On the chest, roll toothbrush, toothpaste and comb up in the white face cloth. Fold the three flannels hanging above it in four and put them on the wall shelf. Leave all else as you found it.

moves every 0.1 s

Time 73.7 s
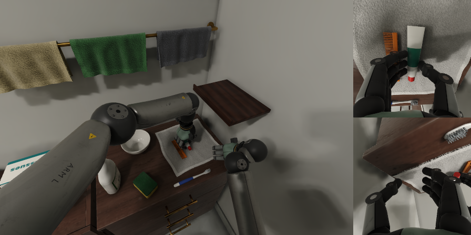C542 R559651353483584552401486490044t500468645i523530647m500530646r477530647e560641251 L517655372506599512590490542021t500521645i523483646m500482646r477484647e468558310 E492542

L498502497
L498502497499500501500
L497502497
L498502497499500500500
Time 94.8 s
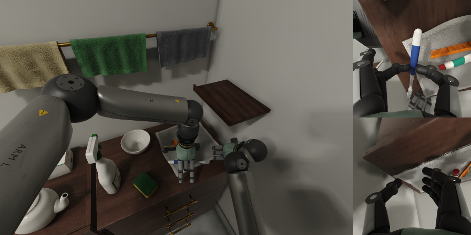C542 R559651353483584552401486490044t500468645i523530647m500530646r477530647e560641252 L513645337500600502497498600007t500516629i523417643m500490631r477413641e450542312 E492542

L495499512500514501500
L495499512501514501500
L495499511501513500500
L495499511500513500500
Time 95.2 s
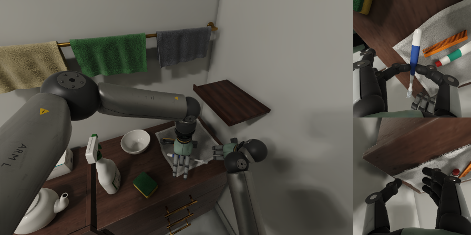C542 R559651353483584552401486490044t500468645i523530647m500530646r477530647e560641251 L511645343499600502518498598007t500516629i523417643m500490631r477413641e451540312 E492542

L495499511500513500500
L496499510501513500500
L496500510501513501500
L496500511501513501500
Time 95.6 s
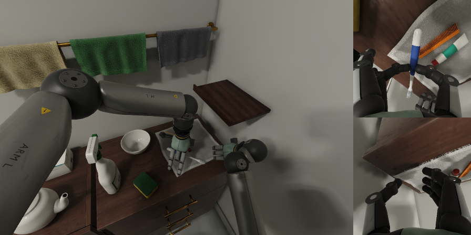C542 R559651353483584552401486490044t500468645i523530647m500530646r477530647e560641251 L510645347499600503535497594007t500516629i523417643m500490631r477413641e453539311 E492542

L496499511500513500500
L496499511500514500500
L496500511501514501500
L497500511501513501500
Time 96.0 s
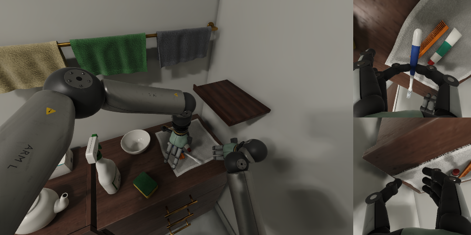C542 R559651353483584552401486490044t500468645i523530647m500530646r477530647e560641251 L508646354499600504556497583007t500516629i523417643m500490631r477413641e455538311 E492542

L497500512500513501500
L496500513500513501500e506506500
L496500514501513500500e503512502
L496501514500513500500e503514502
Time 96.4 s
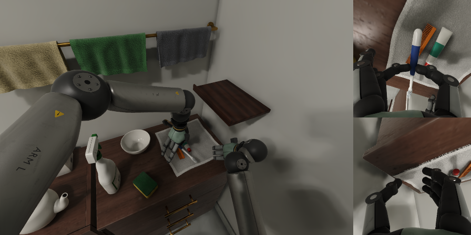C542 R559651353483584552401486490044t500468645i523530647m500530646r477530647e560641251 L507646360499600504572498570007t500516629i523417643m500490631r477413641e457541311 E492542

L495501515500513501500e509511500
L496501515500514501500e510513500
L496502517501514501500e512515499
L494504518501513501500e515517497
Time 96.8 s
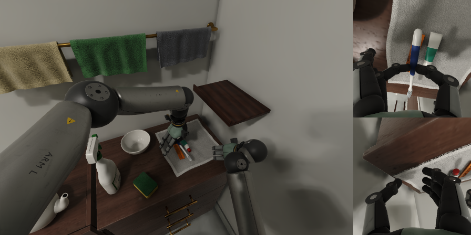C542 R559651353483584552401486490044t500468645i523530647m500530646r477530647e560641251 L505647367499600505585499553007t500516629i523417643m500490631r477413641e461546311 E492542

Re499500502 L495508517500510501500m500507496e520522497
L496512514500507501500e523525496
Re501501502 L497514510500505501500e523524494
L498510507500504501500e520517495
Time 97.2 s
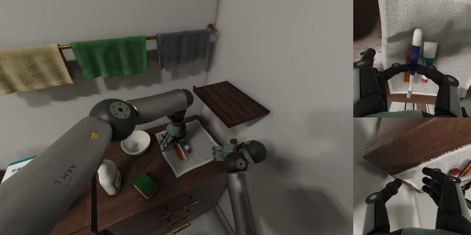C542 R559652353483584552401486490044t500468645i523530647m500530646r477530647e558641251 L504654374498600504590500543007t500516629i523417643m500491631r477413641e469556309 E492542

L500508506501503501500e513506495
L498504504501502500500e505494499
Re498499502 L495503499500501500500e502495499
L496500499500500500500e501499500
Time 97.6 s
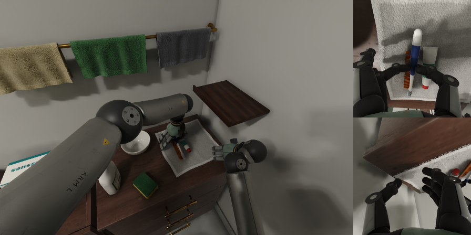C542 R559652353483584552401486490044t500468645i523530647m500530646r477530647e559641251 L503656376497600504592501539007t500516629i523418643m500491631r477413641e472555309 E492542

Le502503500
hold
hold
hold
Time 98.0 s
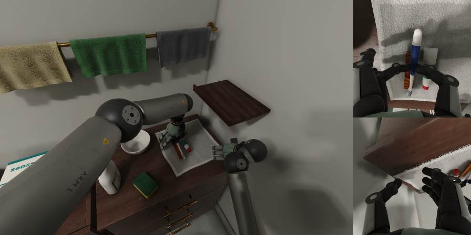C542 R559651353483584552401486490044t500468645i523530647m500530646r477530647e560641251 L503656376497600504592501539007t500516629i523418643m500491631r477413641e472555309 E492542

hold
hold
L499499497
hold
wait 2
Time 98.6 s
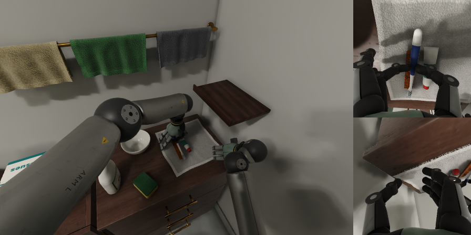C542 R559651353483584552401486490044t500468645i523530647m500530646r477530647e560641251 L503656376497600504592501539007t500516629i523418643m500491631r477413641e472554309 E492542

L499501499
L498502499
L498503498
L498504498500500499500
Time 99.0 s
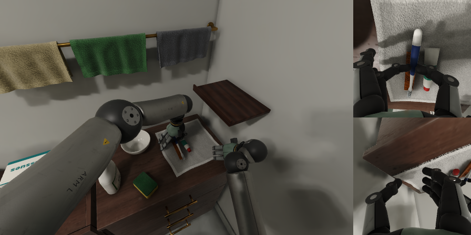C542 R559651352483584552401486490044t500468645i523530647m500530646r477530647e560641251 L503657376497600504592501539007t500516629i523418643m500491631r477413641e472555309 E492542

L499505498e501511499
Re498500501 L498505499e501512499
L498504498501500499500e500510500
Re497499502 L498502498e500508499
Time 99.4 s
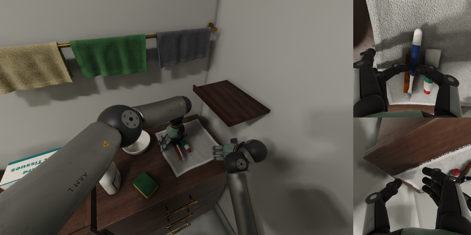C542 R559652352483584552402486490044t500468645i523530647m500530646r477530647e559641251 L503660376498600505592500540007t500516629i523418643m500491631r477413641e471560309 E492542

L498501498e501507499
Le502505499
hold
hold
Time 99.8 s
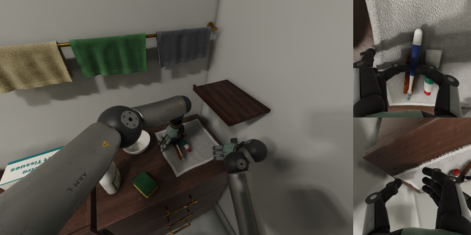C542 R559651352483584552401486490044t500468645i523530647m500530646r477530647e560641251 L503660376498600505592500540007t500516629i523418643m500491631r477413641e471560309 E492542

Lt500498500m500506497r500497498
Lt500499500m500502499r500499499
Lt500501500m500499500r500499500
hold
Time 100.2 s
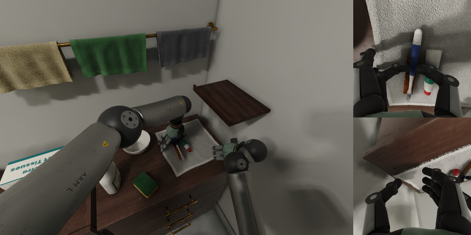C542 R559651352483584552401486490044t500468645i523530647m500530646r477530647e560641251 L503660376498600505592500540008t500516629i523418643m500490631r477414642e471560309 E492542

Lm500499500
Lt500502500i500496498m500497500r500496498
Lt500505500i500488493m500492500r500491494
Lt500506500i500487491m500492500r500491494
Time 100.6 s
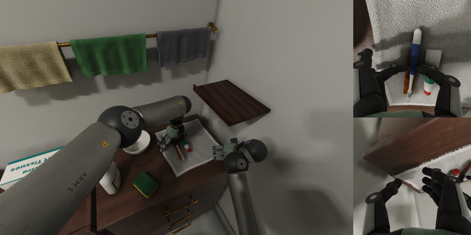C542 R559651353483584552401486490044t500468645i523530647m500530646r477530647e560641251 L503660376498600505592500539016t500519629i523410639m500485631r477408638e471560309 E492542

Lt500504500i500487491r500492493
Lt500501500i500490493r500492493
Lm500499499
Lt500499500i500497498r500495496
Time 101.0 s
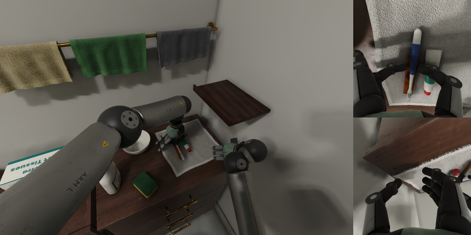C542 R559651353483584552401486490044t500468645i523530647m500530646r477530647e560641251 L503660376498600505592500539022t500521629i523400631m500481631r477399631e471560309 E492542

Li500498498
hold
hold
L498495498
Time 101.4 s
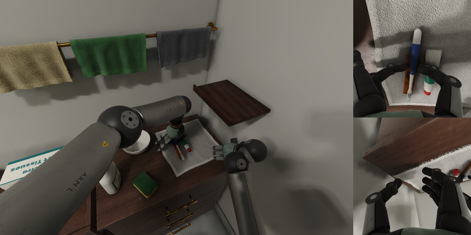C542 R559651353483584552401486490044t500468645i523530647m500530646r477530647e560641251 L503660376498600505592500539021t500521629i523398629m500481630r477397629e471560309 E492542

L498490498501500499500
L498484498502500498500
L497480498502500498500e483487505
L495478500502500498500
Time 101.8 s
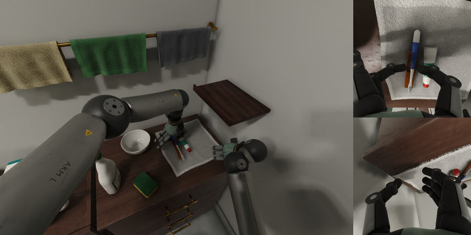C542 R559651353483584552401486490044t500468645i523530647m500530646r477530647e560641251 L502654376500600507592497539021t500521629i523398629m500481630r477397629e465554311 E492542

L493479502502500499500
L490481505
L488485507501500499500
L489490507
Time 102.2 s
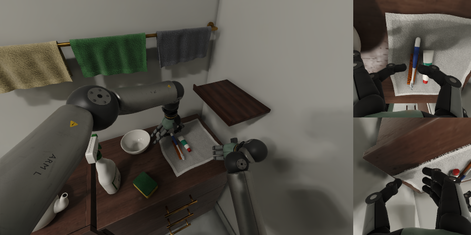C542 R559651353483584552401486490044t500468645i523530647m500530646r477530647e560641251 L498645380502600510592494539021t500521629i523398629m500481630r477397629e459548312 E492542

L491493505
hold
L498498499
hold
hold
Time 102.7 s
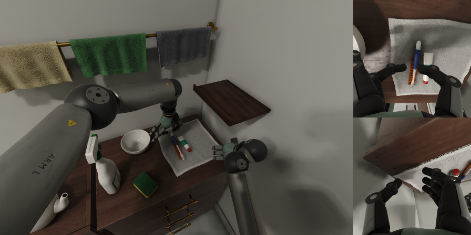C542 R559651352483584552401486490044t500468645i523530647m500530646r477530647e560641251 L496644381502600510592494539021t500521629i523398629m500481630r477397629e459548312 E492542

hold
Lt500506506i500504503m500493506r500504503
Lt500521516i500513510m500477516r500513510
Lt500542517i500522514m500458516r500522514
Lt500546510i500523513m500454508r500523513
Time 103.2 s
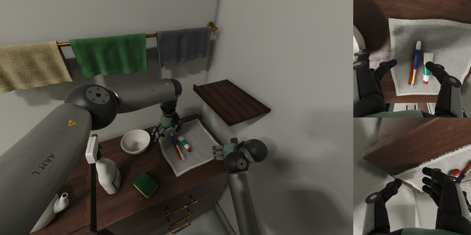C542 R559651352483584552401486490044t500468645i523530647m500530646r477530647e560641251 L497644381502600510592494539080t500548646i523414641m500450648r477413641e459548312 E492542

Lt500532503i500517509m500468501r500517509
Lt500519497r500509504
Lt500509498m500495499
hold
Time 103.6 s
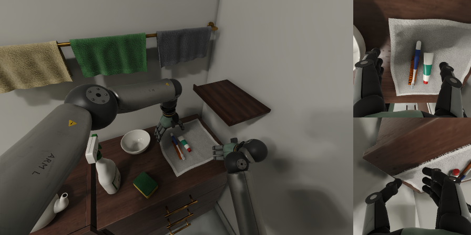C542 R559651352483584552401486490044t500468645i523530647m500530646r477530647e560641251 L497644381502600510592494539126t500574646i523426647m500427647r477426646e459548312 E492542

Rt500501500i500498500m500499500r500498500 Lt500499499i500502500m500501500r500502500
R496499499t500504500i500495500m500495500r500495500 L499499499t500493500i500505500m500505500r500505500
R493498499500499499500i500495500r500495500 L498500499500500501500t500490500i500508500m500508500r500508500
R491498499500498499500t500504500i500495500m500495500r500495500 L497500500t500490500i500510500m500510500r500510500
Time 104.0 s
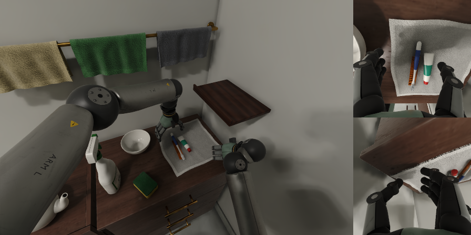C542 R557651352483584551401487489038t500471645i523526647m500526646r477526647e561641251 L496644381501600509592495539115t500566646i523433647m500434647r477433647e459548312 E492542

R489499499501498499500t500504500i500496500m500496500r500496500 Lt500492500i500510500m500510500r500510500
R486498500501498499500t500502500i500499500m500501500r500499500 L498500499t500493499i500510499m500510499r500510499
R483498499500497498500t500507498i500496499m500497499r500496499 L497500499499500500500t500495499i500510499m500511499r500510499
R482498499500497498500t500501500i500499500m500499500r500499500 L496500500499500501500t500495499i500510500m500511500r500511500
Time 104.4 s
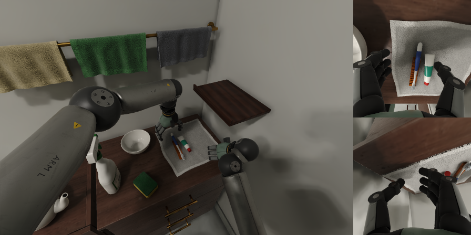C542 R552650353483584551402489485033t500474644i523523647m500525646r477523647e563641251 L496645382501600509592496539096t500559645i523445647m500445646r477445646e461549311 E492542

R481498499500497498500t500501500i500499500m500499500r500499500 L497500501t500494499i500510500m500511500r500511500
R480498499500496498500t500509498i500495499m500496499r500495499 L496500500t500493500i500511500m500511500r500511500
R479498499500496498500t500500501i500501500m500500501r500501500 L495500500499500501500t500492500i500512500m500511500r500512500
R478497498500496499500t500503500i500499500m500499500r500499500 L495501500t500491500i500512500m500511500r500512500
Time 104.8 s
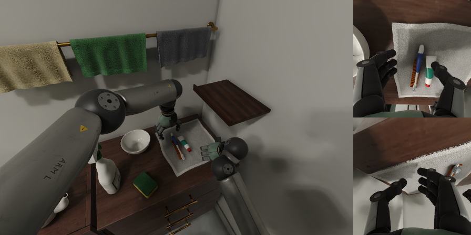C542 R542650352483585550402492480026t500479644i523521646m500522646r477521646e568640253 L494645383499600507592498539073t500551645i523459647m500460646r477460646e463550311 E492542

R480497498500496499500t500497502i500502501m500501501r500502501 L496501500t500490500i500512500m500511500r500512500
R479498498500496498500 L495502499500500500500t500490500i500512500m500512500r500512500
R479498497500497498500i500501500 L494502498499500500500t500490500i500512500m500512500r500511500
R480497497499497498500t500499500 L494502498t500490500i500505500m500505500r500505500
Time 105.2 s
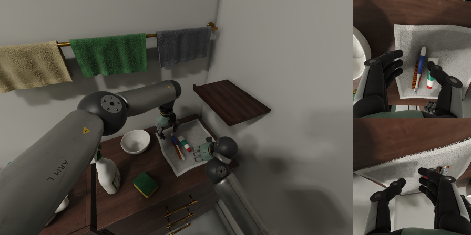C542 R534650352483586549403495475029t500476645i523522647m500523647r477522647e572639256 L492647383499600506592498539049t500540645i523473647m500474647r477474646e463551311 E492542

R480497497498496498500e508495517 L495503498499500500500t500489500i500505500m500505500r500505500
R479498496497496498500e505494518 L494503498t500488500i500504500m500503500
R479498496497496498500e503495518 L494503498t500488500i500503500m500503500
R480498496497495498500e500495519 L494503498499500500500t500493498i500505499m500504499r500504499
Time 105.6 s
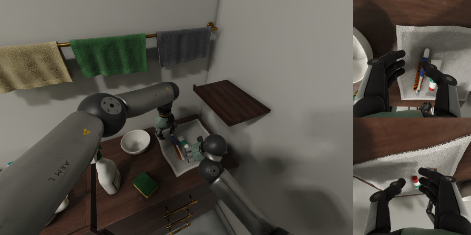C542 R526650350484588544405497470029t500476645i523522647m500523647r477522647e577637263 L490648383499600506592499539035t500529645i523477647m500477647r477477646e462553311 E492542

R479498496496495498500e498495520 L495503498t500499500i500501500m500501500r500501500
R480498496495496497500e495495519 L495502497t500498500
R480498495495497497500e493495518 L495502497t500493499i500503500m500503500r500502500
R480498495495497497500e491494518 L495502497t500483495i500508498m500508498r500507498
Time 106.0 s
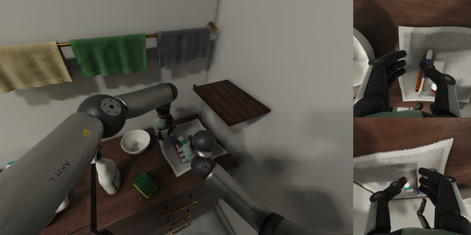C542 R516650349486592536407500464029t500476645i523522647m500523647r477522647e577634272 L488650383499600504592499539026t500523644i523480646m500479646r477479646e462554311 E492542

R480497496494497497500 L495503497499500500500t500499500i500499500m500499500r500499500
R480498496494497498500 L496502497r500497501
R480499497494498498500 L497502497
R480500497494499497500 L496501497
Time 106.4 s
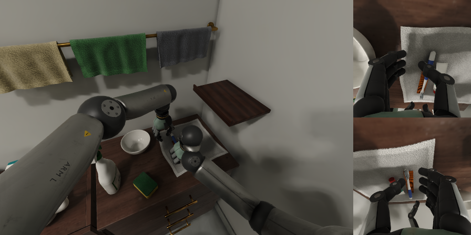C542 R508649347489596527408500461029t500476645i523522647m500523647r477522647e572632279 L487652382499600504592500539027t500523644i523479646m500478646r477478646e462555311 E492542

R481502498494500497500 L497501497
R484505498494500498500 L497501498
R487505499494500498500 L497501497
R489506499495500498500 L497501497
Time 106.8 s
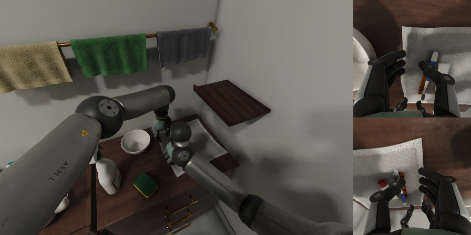C542 R502652347493598519408500461029t500476645i523522647m500523647r477522647e565630284 L486653382499600504592500539028t500524644i523478646m500478646r477478647e460555311 E492542

R491505499496500499500
R493504498497500499500 L498501497
R496502499498500499500e490502498
R498501499
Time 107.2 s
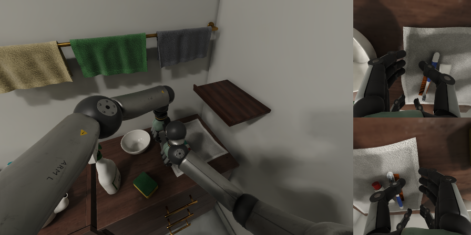C542 R499653347494599514408500461029t500476645i523522647m500523647r477522647e560630284 L486653382499600504592500539028t500524644i523478646m500478646r477478647e460555312 E492542

hold
hold
hold
hold
R499501499499499500500 L499501498499500500500
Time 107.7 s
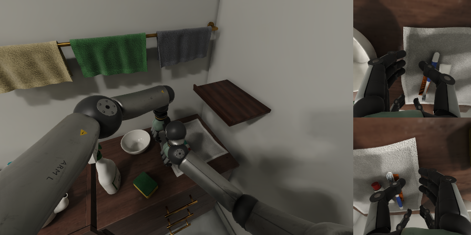C542 R499654347494599514408500461029t500476645i523522647m500523647r477522647e560630284 L486653382499600503592500539028t500524644i523478646m500478646r477478647e460555312 E492542

R498503499 L499504498
R498506499498498499500 L499507497
R498508499497497499500 L498508497
R497508499497496499500 L497508497
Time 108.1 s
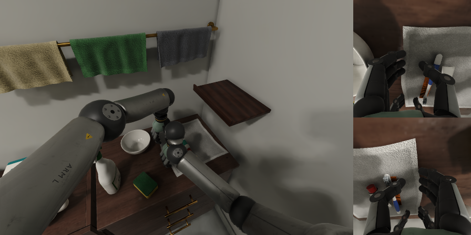C542 R498657347494599510410499457029t500476645i523522647m500523647r477522647e558631283 L485656381499600502592500539028t500524644i523478646m500478646r477478647e461558311 E492542

R498506499498497499500 L497507497
R499505499498498499500 L498506498
R499504499498498499500 L499505498500500501500
R499503499498498499500 L499504497
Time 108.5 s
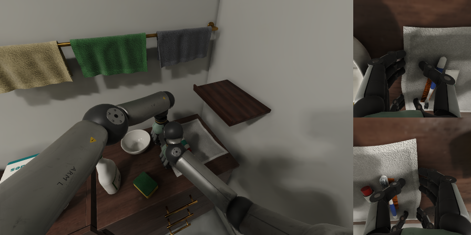C542 R498659347496600507411499454029t500476645i523522646m500523647r477522647e555631282 L485659381498600502592501539028t500524644i523478646m500478646r477478646e462560311 E492542

R499504499 L499502498500500500500
L499502498
Ri500501501
hold
Ri500502501
Rt500502500i500500501m500498500r500498500 Li500501500m500501500r500501500
Rt500505500i500496501m500495500r500494500 Lt500496500i500505500m500504500r500504500
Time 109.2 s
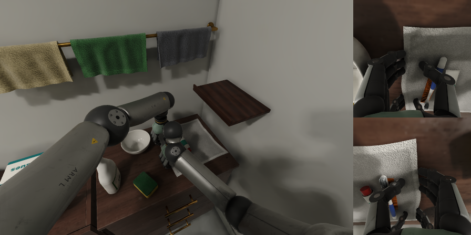C542 R498659347496600506412499453029t500475645i523521646m500522647r477522647e554631283 L484659382498600502592501539028t500524644i523478646m500478646r477478646e463561311 E492542

Rm500495500
Rt500505500i500495500m500495500r500494500 Li500505500m500504500r500504500
Rt500505500i500494500m500495500r500494500 Lt500496500i500505500m500504500r500504500
Rt500505500m500495500r500494500 Lt500496500i500505500m500504500r500504500
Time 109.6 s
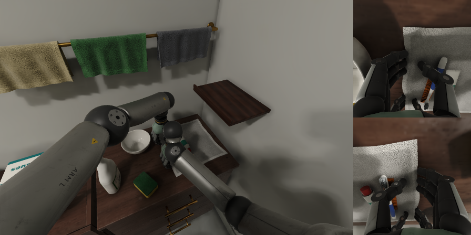C542 R497659347496600506412499453019t500480645i523518647m500517647r477515647e554631283 L484660382498600502592501539021t500521644i523484646m500482646r477482646e463561311 E492542

Rt500505500i500495500m500494500r500494500 Li500505500m500504500
Rt500505500i500495500m500494500r500494500 Lt500496500i500505500m500504500r500504500
Rt500505500i500495500m500494500r500494500 Lt500496500i500505500m500504500
Rt500505500i500495500m500494500r500494500 Li500505500m500504500r500503500
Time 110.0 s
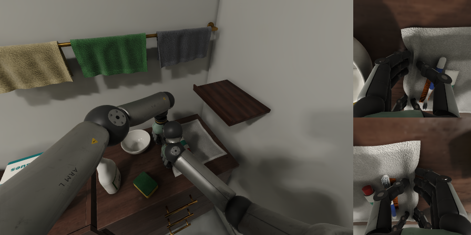C542 R497659347496600506412499453009t500484645i523514647m500510647r477508647e554631283 L485660382498600502592500539013t500517645i523490647m500487646r477486646e463561311 E492542

Rt500505500i500495500m500494500r500493500 Lt500496500i500505500m500504500r500503501
Rt500501500i500495500m500493499r500493499 Lt500496500i500505500m500504500r500503501
Ri500495500m500493499r500495499 Lt500496500i500505500m500504500r500504500
Ri500495500m500493499 Lt500496500i500505500m500505500r500505500
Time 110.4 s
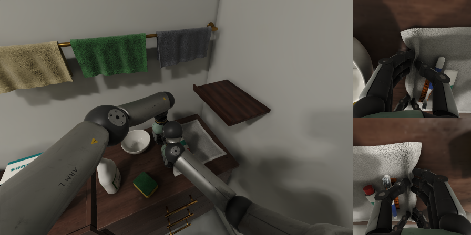C542 R497659347496600506412499453004t500485645i523509647m500506648r477501647e554631283 L484659382498600502592501539005t500514645i523495647m500491647r477490646e463561311 E492542

Ri500495500 Lt500496500i500505500m500505500
Ri500495500m500496499 Lt500497500m500506500r500504501
R501504499i500495500m500496498 Lt500500499m500506500r500504501
Ri500495500 Lm500507499r500505500
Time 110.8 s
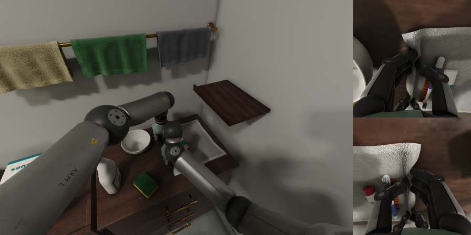C542 R497659347496600506412499453003t500484645i523504647m500505648r477501647e554631283 L484659382498600502592500539003t500514646i523499647m500493648r477494647e463561311 E492542

Rt500505498i500499499m500494497r500498499 Lm500503499r500506500
Rt500508497i500499498m500492497r500496498 Lt500495499i500502499m500504498r500501499
Rt500509496i500499498 Lt500491497i500504498m500505497r500501498
Rt500509497m500492497 Lt500490497m500506497r500501498
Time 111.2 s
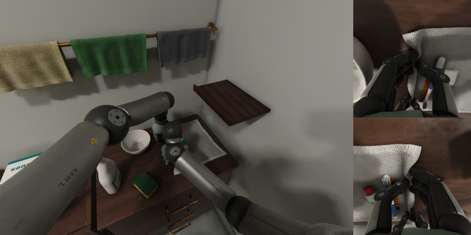C542 R498659347496600506412499453002t500485645i523502645m500505648r477499646e554631283 L484659382498600502592501539003t500515645i523500647m500495648r477498646e463561311 E492542

Rr500497499
hold
hold
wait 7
R502500499500500500500 L500499498
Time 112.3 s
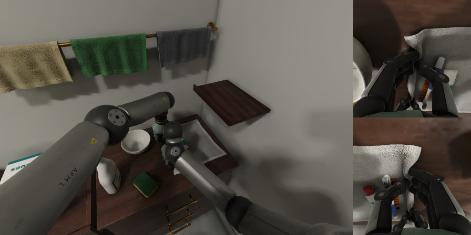C542 R498659347496600506412499453002t500485645i523501645m500505648r477498646e554631283 L485659382499600502592500539002t500513645i523503645m500494648r477498645e463561311 E492542

R503497499501501501500 L501495498
R505492500503501501500 L503491499
R506488501504502501500 L504486500
R507486501505502501500 L506485500501500500500
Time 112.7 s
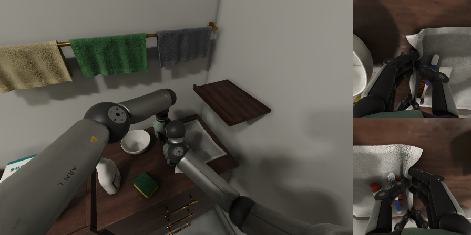C542 R500655347495599511411500455002t500485645i523501645m500505648r477498646e557631283 L487655382498600502592501539002t500513645i523503645m500493648r477498645e464559311 E492542

R509486502505502501500 L507486501501500499500
R510487503505502501500 L508487502502500499500
R510489503505502501500 L508488502502500498500
R510490503505501501500 L509490502503500497500
